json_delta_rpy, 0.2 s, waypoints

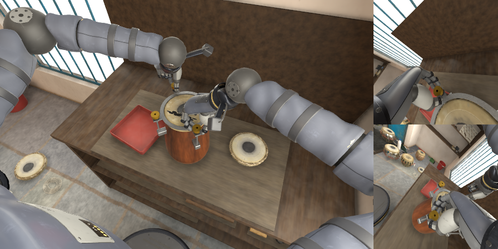R 468 -66 297, 0 -1 -100, 7 100 -1, 24, tips 18 27 124, 23 66 125, 6 66 125, -10 43 56, -22 42 51. L 611 81 298, 0 0 -100, -75 -66 0, 23, tips 14 -27 124, 24 -65 125, 5 -65 124, -10 -43 56, -22 -42 51. Base. Camera 143 -209 789, 53 29 -80, 43 -90 -4

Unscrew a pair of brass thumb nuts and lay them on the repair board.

{"right": {"position": {"x": -0.4, "y": 0.8, "z": -0.2}, "rotation": {"roll": 0.0, "pitch": 0.0, "yaw": -20.0}, "grip": 0.24, "thumb": {"thumb_x": 0.8, "thumb_y": 1.4, "thumb_z": 0.2}, "index": {"index_x": 0.0, "index_y": 0.1, "index_z": 0.0}, "middle": {"middle_x": 0.0, "middle_y": -1.0, "middle_z": 0.0}, "ring": {"ring_x": -0.1, "ring_y": 0.2, "ring_z": -0.1}, "little": {"little_x": 0.4, "little_y": 0.0, "little_z": -0.1}}, "left": {"position": {"x": -0.4, "y": 0.8, "z": -1.2}, "rotation": {"roll": 0.0, "pitch": 0.0, "yaw": -20.0}, "grip": 0.22, "thumb": {"thumb_x": -1.3, "thumb_y": -2.1, "thumb_z": -0.6}, "index": {"index_x": -0.1, "index_y": 0.3, "index_z": -0.1}, "middle": {"middle_x": 0.0, "middle_y": -0.3, "middle_z": 0.0}, "ring": {"ring_x": -0.1, "ring_y": -0.3, "ring_z": -0.1}, "little": {"little_x": 0.4, "little_y": 0.0, "little_z": -0.1}}}
